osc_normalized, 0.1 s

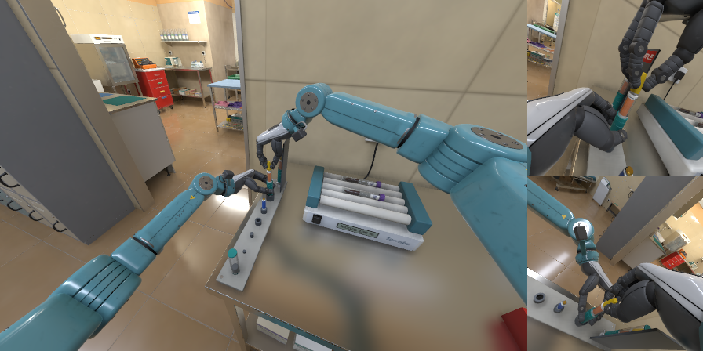R 619 -112 155, 0 -1 -100, 64 77 -1, 4, tips 15 37 124, 24 56 125, 6 56 125. L 618 -118 58, -28 -86 -42, -95 31 0, 11, tips 16 -33 123, 21 -57 125, 5 -62 125. Base. Head -10 36. Camera 173 -16 449, 79 -14 -59, -17 -99 0

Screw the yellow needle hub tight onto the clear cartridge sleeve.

[0.000, 0.000, 0.000, -0.005, 0.003, -0.286, 1.00, 0.000, 0.000, 0.000, 0.000, 0.000, 0.000, 0.000, 0.000, 0.000, 0.000, 0.000, 0.000, 0.000, 0.000, 0.000, 1.00, 0.000, 0.000, 0.000, 0.000, 0.000, 0.000, 0.000, 0.000, 0.000, 0.000, 0.000, 0.000, 0.000, 0.000]
